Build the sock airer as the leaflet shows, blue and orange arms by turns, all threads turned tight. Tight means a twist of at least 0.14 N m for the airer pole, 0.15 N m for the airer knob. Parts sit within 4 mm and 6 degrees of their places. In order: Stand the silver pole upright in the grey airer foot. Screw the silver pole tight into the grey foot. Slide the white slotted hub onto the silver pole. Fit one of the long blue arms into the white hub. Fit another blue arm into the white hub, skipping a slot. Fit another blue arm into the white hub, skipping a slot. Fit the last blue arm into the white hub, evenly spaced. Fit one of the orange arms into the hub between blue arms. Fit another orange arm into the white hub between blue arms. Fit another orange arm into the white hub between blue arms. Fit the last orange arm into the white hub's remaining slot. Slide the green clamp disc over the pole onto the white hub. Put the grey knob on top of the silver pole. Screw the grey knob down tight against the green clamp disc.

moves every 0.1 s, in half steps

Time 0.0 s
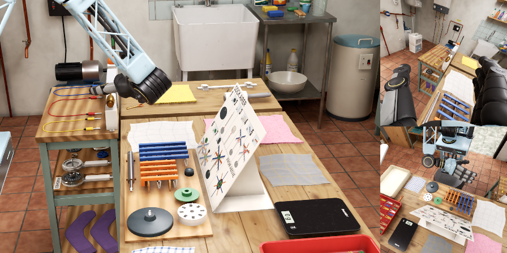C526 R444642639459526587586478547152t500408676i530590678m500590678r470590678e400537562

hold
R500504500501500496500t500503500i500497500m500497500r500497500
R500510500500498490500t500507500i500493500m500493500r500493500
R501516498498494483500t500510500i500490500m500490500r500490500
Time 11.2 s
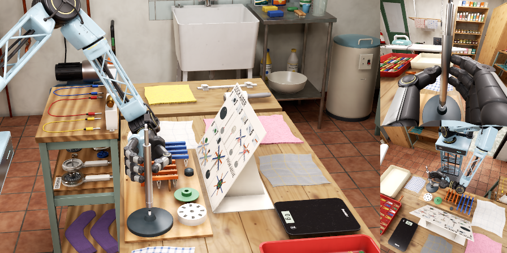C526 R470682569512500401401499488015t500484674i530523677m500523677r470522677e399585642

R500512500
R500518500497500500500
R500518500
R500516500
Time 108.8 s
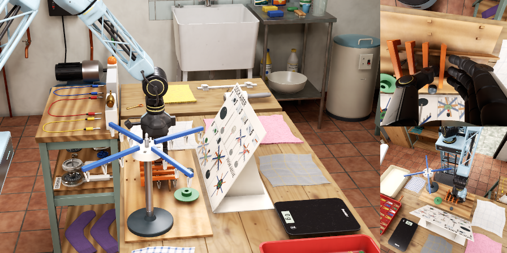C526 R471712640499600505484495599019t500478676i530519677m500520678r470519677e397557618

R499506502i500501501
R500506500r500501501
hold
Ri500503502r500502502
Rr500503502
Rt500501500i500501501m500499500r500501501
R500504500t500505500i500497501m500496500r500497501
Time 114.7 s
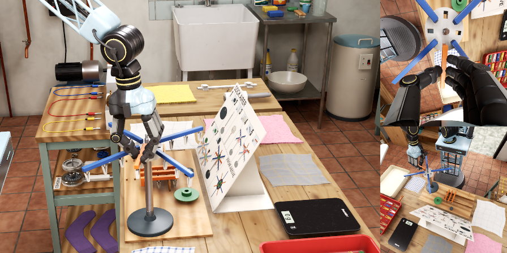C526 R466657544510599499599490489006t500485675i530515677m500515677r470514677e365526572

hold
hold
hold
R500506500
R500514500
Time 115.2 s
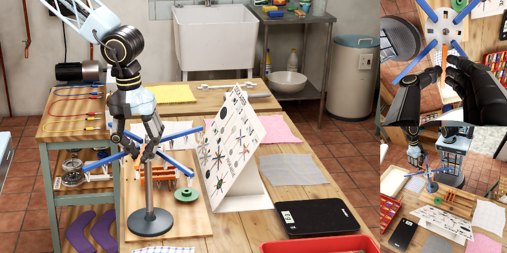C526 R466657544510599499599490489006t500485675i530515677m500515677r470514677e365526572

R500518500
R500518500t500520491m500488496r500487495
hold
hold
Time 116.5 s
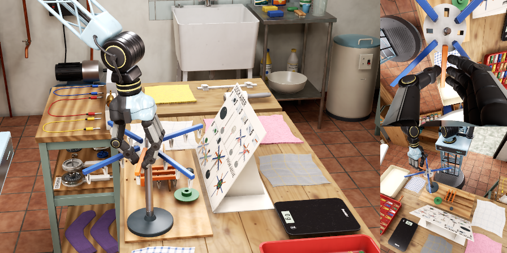C526 R466660544510599499599490489011t500483675i530517677m500517678r470517678e368527574

R500492500t500496500i500504500m500503500
R500482500i500502500
R500462500
R501444506499496502500t500498500r500501500e467488474
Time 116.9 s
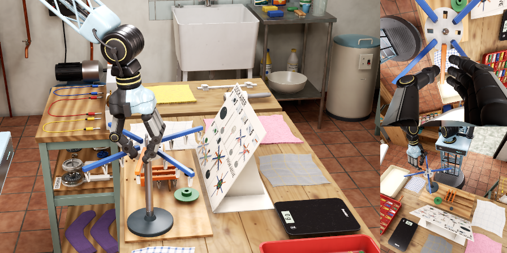C526 R466655545510599499599490489017t500479676i530519677m500519678r470519678e365526571

R501436534499482502500e460488466
R504440569498466503500i500501501m500501500r500501500
R506462602498454503500
R509488621496446505500
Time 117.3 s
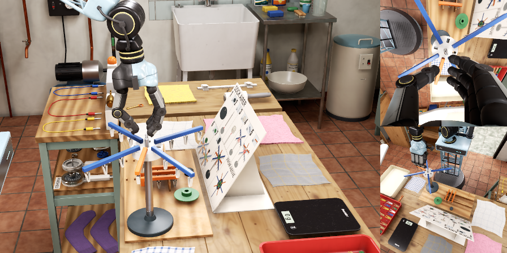C526 R467644561509600500598491516018t500478676i530520678m500520678r470520678e358524565

R508512629498440506500
R507530627499436504500e525516568
R507548617500434503500
R506566612500432503500
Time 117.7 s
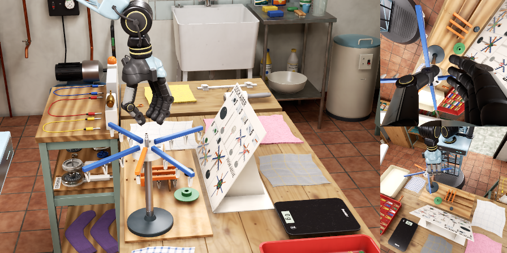C526 R469651587505600501580495560019t500478676i530520678m500520678r470520678e363527579

R506580602500432503500
R505588593500430503500
R505596588502432504500e556536562
R506602583503434502500e560540560
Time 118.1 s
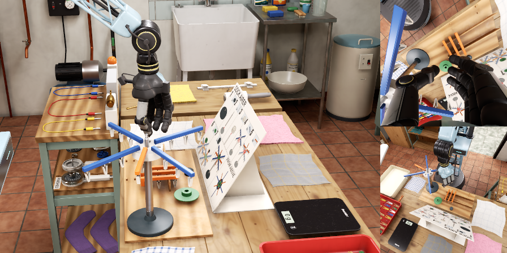C526 R470670607501600502540498591019t500478676i530520678m500520678r470520678e374534593

R505604578504438501500e559542554
R505604575504442501500
R504602572504448501500
R505594568503456500500
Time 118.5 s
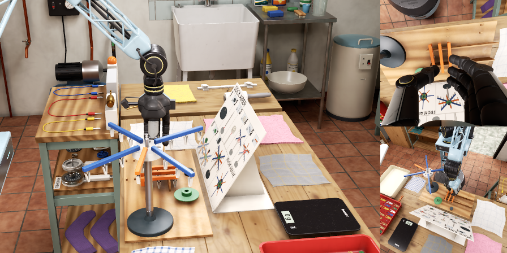C526 R471692624499600503500497600019t500478676i530520678m500520678r470520678e387544604

R503570551504468498500
R502546532504482498500
R501522511503492500500
hold
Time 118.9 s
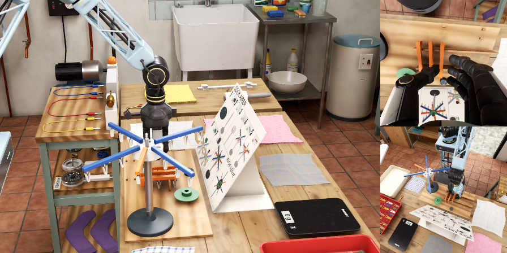C526 R471700630498600504487495599019t500478676i530520678m500520678r470520678e393549609

hold
R501500498
hold
R500500500
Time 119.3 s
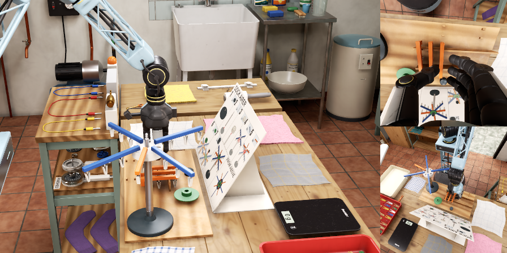C526 R472700630499600505488495599019t500478676i530520678m500520678r470520678e394549608

R498504499e498504509
R500516500
R502530501
R503544500
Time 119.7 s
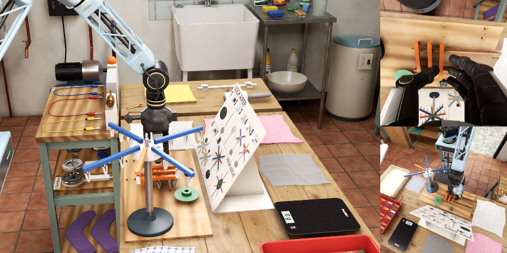C526 R472705630499600505488495599019t500478676i530520678m500520678r470520678e395551610

R501544498501502498500
R500536503
R498524506
R498516506
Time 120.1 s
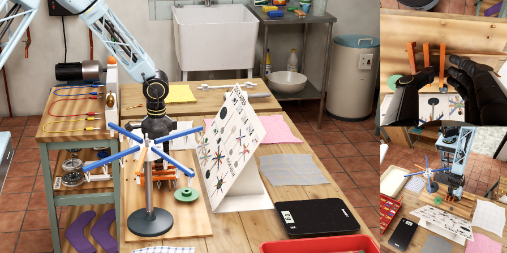C526 R472712631499600505488495599019t500478676i530520678m500520678r470520678e399555612

R499512504
R499508502
R499508502
hold
Rr500502501
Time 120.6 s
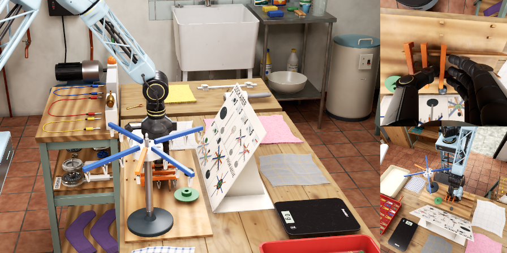C526 R472712632499600506488494599019t500478676i530519677m500520678r470518677e400555612

hold
Ri500502501r500503501
Rt500503500i500498501m500497500r500498501
R500504500t500504500i500496501m500495500r500497501
hold
Rt500504500i500495500m500495500r500496500
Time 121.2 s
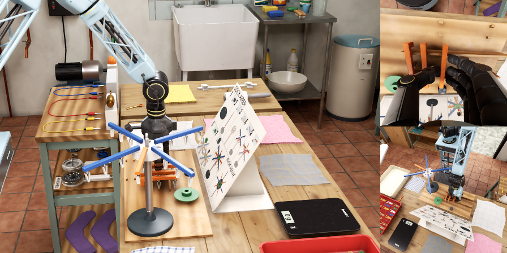C526 R472712632499600506488494599012t500481676i530517678m500517678r470517678e400555612

Rt500504500i500494500m500495500r500495500
Rt500504500m500495500r500495500
Rt500499500i500494500m500500499r500495500
Rt500505498i500497499m500497499r500498499
Rt500514494i500493497m500493497r500494497
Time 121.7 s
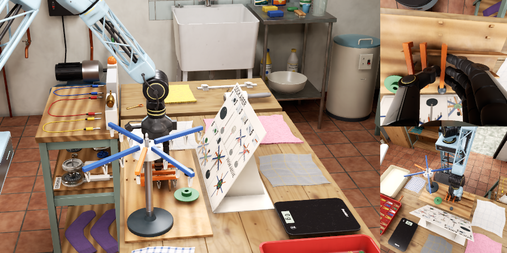C526 R472712632499600506489494599009t500482676i530515679m500514678r470513678e400555612

Rt500523489i500489494m500488495r500490495
Rt500523489i500488495m500488495r500488495
Ri500488495m500487495
R500500497
R500490497
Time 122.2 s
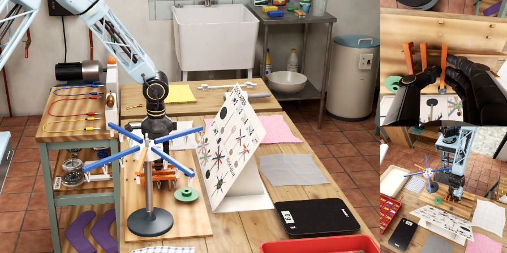C526 R472712632499600506488494599006t500484675i530514678m500513678r470513678e400555612

R500466497e477484497
R500434497e463470489
R504410485e457458471
R509396466500502500500e458450454
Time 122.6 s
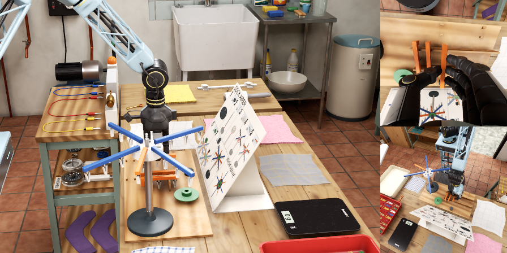C526 R472703631499600506488494599006t500484675i530514678m500513678r470513678e393549609

R513390451502504501500e458448444
R512388446502506501500
R513388444502506501500
R516388444503508500500
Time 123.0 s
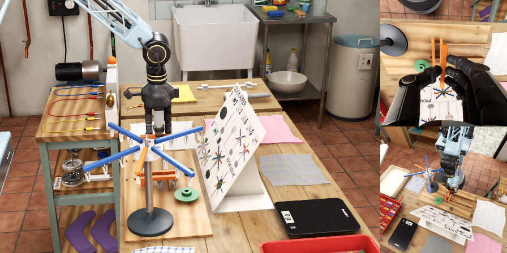C526 R474676619500600507492493599006t500484675i530514678m500513678r470513678e384539596

R516388441503508500500e462464442
R516388441502508501500e464468446
R517392437502508501500e470472448
R519398428502508501500e474478449
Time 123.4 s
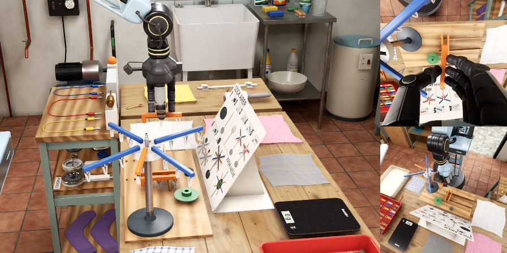C526 R478652607501600510498490600006t500484675i530514678m500513678r470513678e376531583

R520406419503508500500e480482451
R524416412503508500500
R525436400503508502500
R530462388503508502500
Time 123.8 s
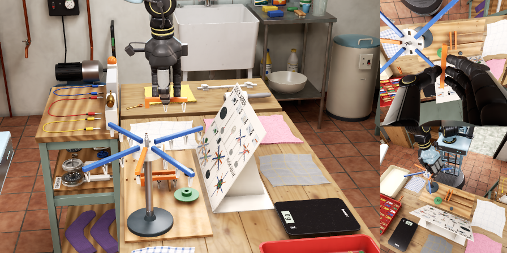C526 R482635588501599512504488599006t500484675i530514678m500513678r470513678e373528573

R530492384503506500500
R529520385501506498500e535510494
R522552411500506500500
R513580454502504501500
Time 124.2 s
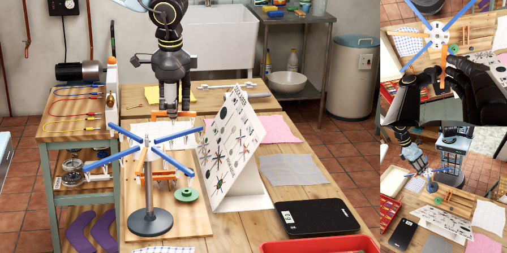C526 R488638565502599514509486599006t500484675i530514678m500513678r470513678e380530571

R504580485500504500500
R500554497
R499524502
R499508502
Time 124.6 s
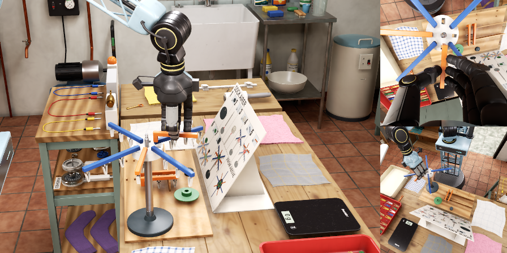C526 R488650563502599514511486598006t500484675i530514678m500513678r470513678e385532573

hold
hold
R502500501
R504502501497498500500
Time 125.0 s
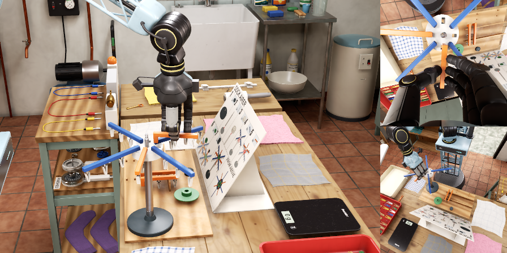C526 R488650563502599514511486598006t500484675i530514678m500513678r470513678e385532573

R506504502493498502500
R509508505493498502500
R508510503496498502500
R503512500
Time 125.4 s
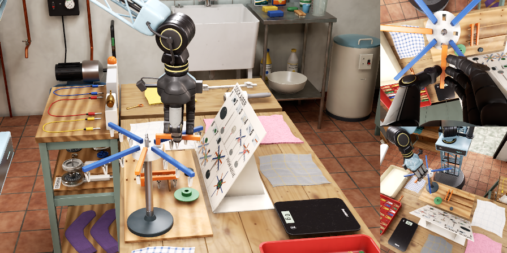C526 R490652563500599510509490599006t500484675i530514678m500513678r470513678e388533575

R501512498
R500512500
R500510500
R498510499
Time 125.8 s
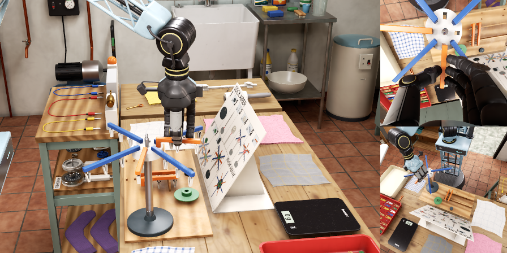C526 R490655563500599510509490599006t500484675i530514678m500513678r470513678e389534576

hold
R500504500
hold
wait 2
R498508499
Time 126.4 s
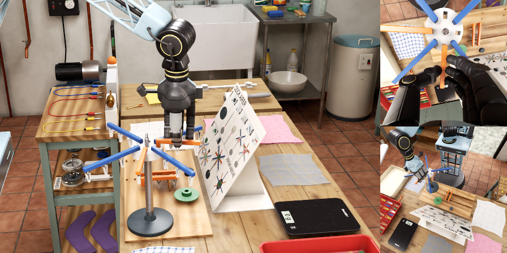C526 R490656563500599510509490599006t500484675i530514678m500513678r470513678e389534576

R498516499
R500520500e509506512
R500518500
R500512500
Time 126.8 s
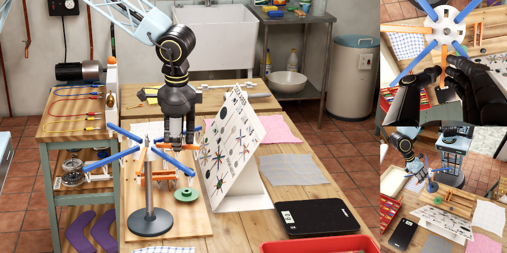C526 R490659563500599510509490599006t500484675i530514678m500513678r470513678e391535577

hold
Ri500489496r500487494
R499502502498500499500
hold
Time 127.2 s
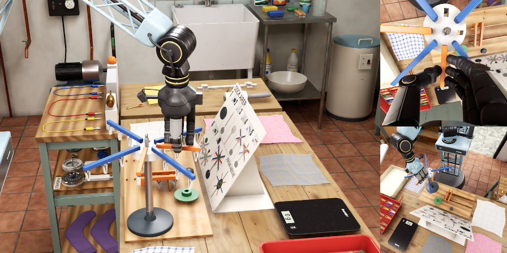C526 R490660563500600510509490599006t500484675i530514677m500513678r470513678e391535578

hold
hold
Rt500516493i500492497m500491496r500490496
Rt500506498i500497499m500497499r500497499
Rt500499500i500501500m500501500r500501500
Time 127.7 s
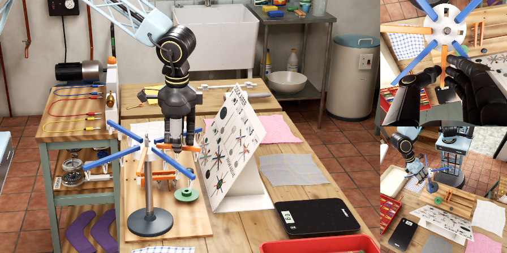C526 R490660563500600510509490599007t500483675i530514678m500514678r470514678e391535578

hold
Rt500499500i500501500m500501500r500501500
R500498500
R500492500t500497500i500503500m500503500r500503500
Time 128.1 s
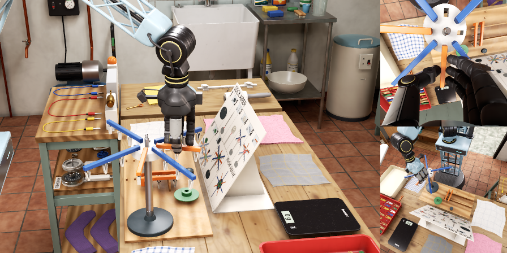C526 R490660563500600510509490599010t500482676i530516678m500516678r470515678e391535578

R499482502i500503500m500503500r500504500
R497464508t500497500
R494448521i500502500m500503500r500503500
R483448558500496500500
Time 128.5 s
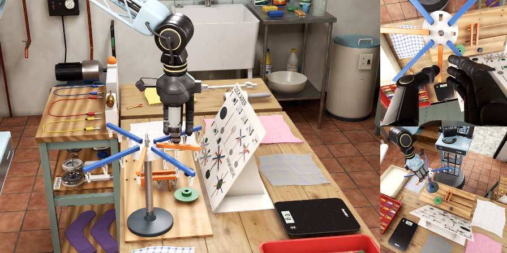C526 R489651567501600510509490599017t500479676i530519678m500519678r470519678e387533576

R472462597499494502500i500501500
R466492618497492500500i500501500e461492523
R466522618497492500500t500499500e474500533
R468554605500490500500e495510539
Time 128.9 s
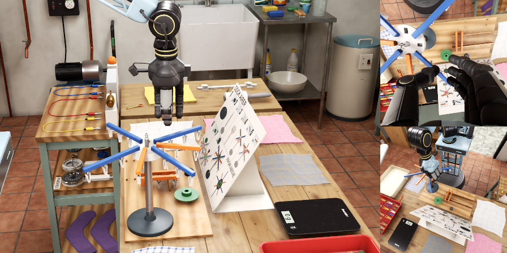C526 R482651591500600508503492600018t500478676i530519678m500520678r470520678e379531580

R473580593500490500500
R475600580498490499500
R479606572498488499500
R479610565500488500500
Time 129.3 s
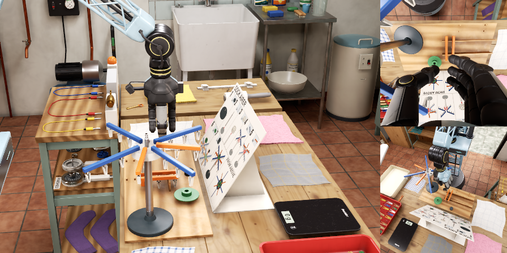C526 R477673608500600506494494600019t500478676i530520678m500520678r470520678e383536591

R481612559500490500500e539540561
R481612556498492499500
R484602553498494499500
R487576539500496500500
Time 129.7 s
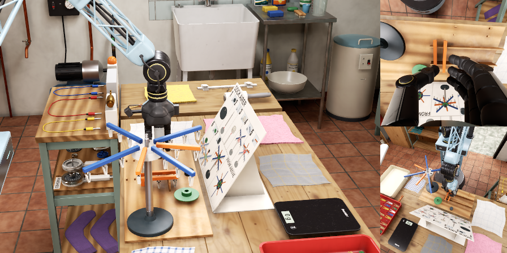C526 R473695620499600504489495599019t500478676i530520678m500520678r470520678e391545603

R493548522501496498500
R497522510
hold
hold
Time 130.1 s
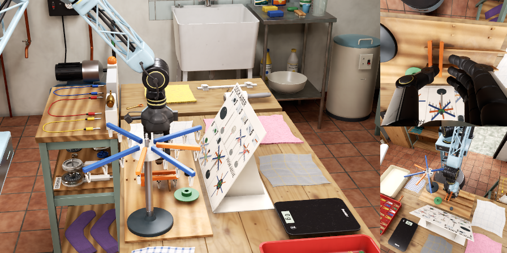C526 R473700622500600505488495599019t500478676i530520678m500520678r470520678e394548606

hold
hold
hold
R498510499
R500524497
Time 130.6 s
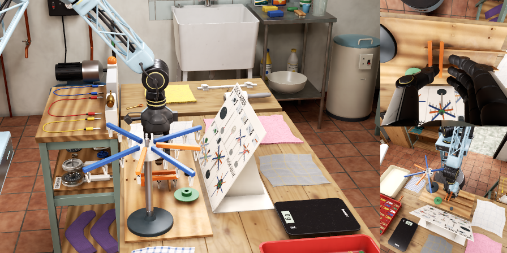C526 R473701622500600505488495599019t500478676i530520678m500520678r470520678e394548606

R500540497e520520516
R500548497502502501500e524526519
R497542500e522522515
R499530504500500500500e517516508
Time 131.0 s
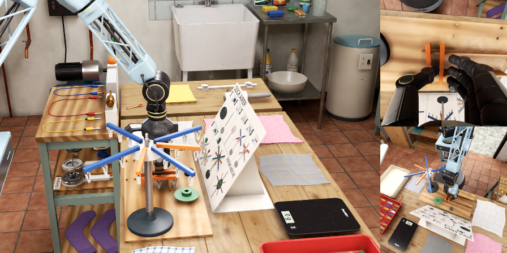C526 R473710622499600505488494599019t500478676i530520678m500520678r470520678e399553609

R498520506
R498516506
R499510504
R502508501
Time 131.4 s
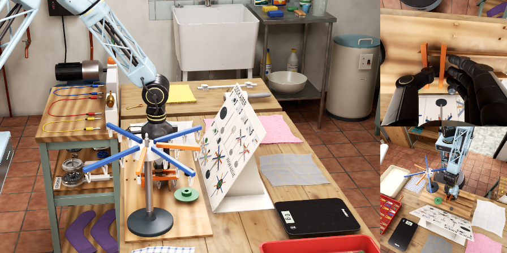C526 R472712623499600506488494599019t500478676i530519677m500520678r470518677e401554610

Ri500501501
Rr500502501
Rr500503501
Ri500502502r500504502
Rt500501500i500501501m500498500r500502501
R500506500t500505500i500497501m500495500r500498501
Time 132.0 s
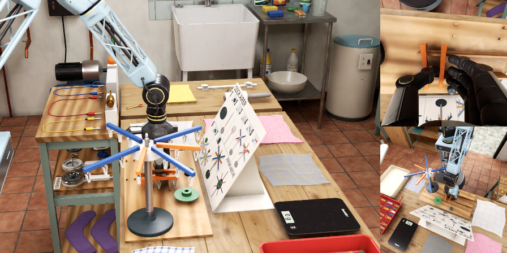C526 R472712623499600506488494599018t500478676i530518678m500519678r470518677e401555610

R500504500i500496501r500497501
Rt500505500m500495500
Rt500505500i500495500m500495500r500496501
Rt500502500i500494500m500498500r500495500
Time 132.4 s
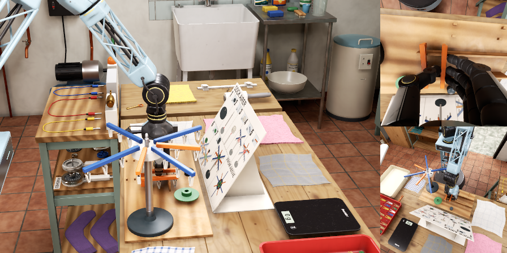C526 R472712624499600506488494599009t500482676i530515678m500515679r470516678e401554610

Rt500499500m500500499
Rt500501499i500499499m500498499r500499499
Rt500510496i500495498m500494498r500496498
Rt500520492i500491496m500489497r500492497
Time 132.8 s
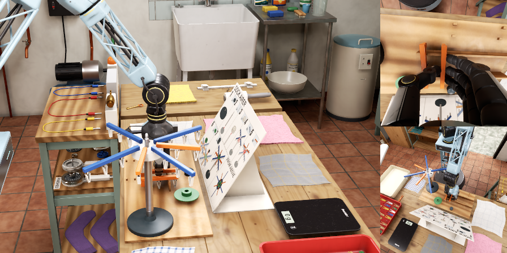C526 R472712624499600506488494599008t500483676i530514678m500514678r470514678e401554610

Rt500525488i500487495m500487495r500488496
Rt500523489m500486495
R501504496m500486494r500488495
R501494496i500487495
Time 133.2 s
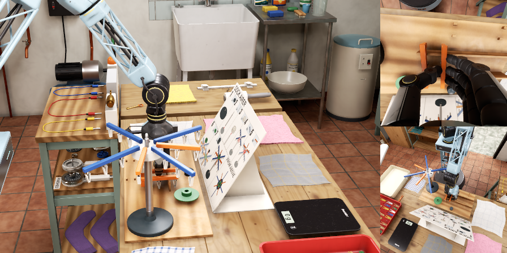C526 R472712623499600506488494599006t500485675i530514678m500514678r470514678e401554610

R500478497
R500448500500504500500
R500420497499512502500
R497400490498538503500e437462493
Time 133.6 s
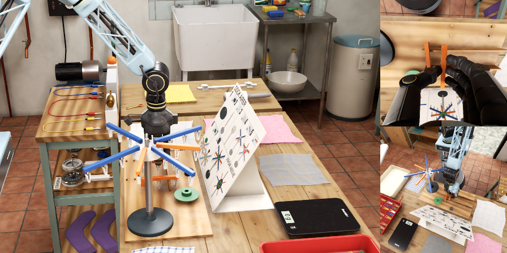C526 R472700622499600505496495600006t500485675i530514678m500514678r470514678e395549607

R494390482496564505500
R491392483495576503500
R495402481493580505500
R495410483493582505500e446482503
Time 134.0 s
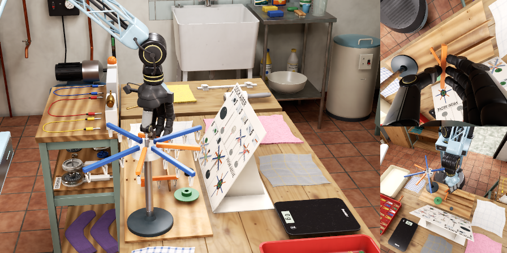C526 R471678618498600503550498587006t500485675i530514678m500514678r470514678e381542605

R495414483493584505500e449486506
R492414484495584503500e452488506
R494418482495584503500e455490505
R493420479493584502500e459494506
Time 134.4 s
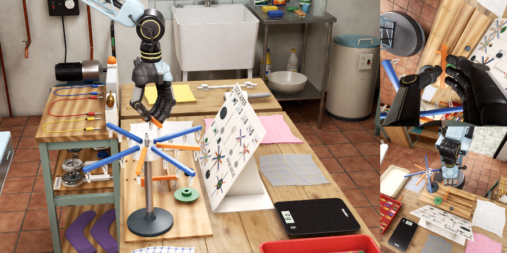C526 R469660615497600501591502541006t500485675i530514678m500514678r470514678e370538606

R491422475493586502500e461496507
R488424470493588502500e461496510
R486426463493590502500e461498510
R483432454492590501500m500485494e460502515
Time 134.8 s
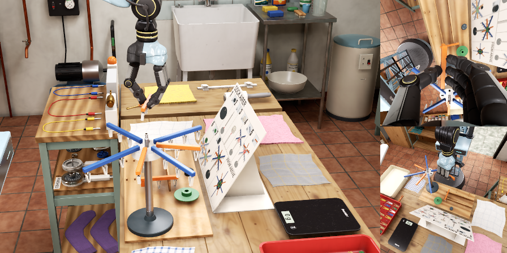C526 R466644607496600499597504477006t500485675i530514678m500514678r470514678e361537607

R477444439492592501500e461506520
R473460428493592499500e466510530
R468484418491592498500
R465504412490592500500
